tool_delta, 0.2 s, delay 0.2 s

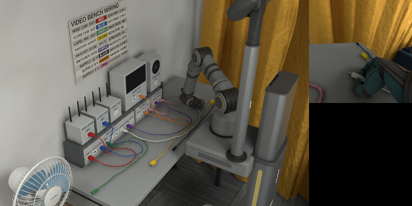R 250 1175 1897, -13 79 60, 98 0 21, 2, tips 15 27 90, 15 48 92, 6 37 54. Base. Camera 1174, 0 52 85, 100 0 0

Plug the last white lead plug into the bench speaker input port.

R504500494500500500498t501504499i501495497m500500499 B500500500
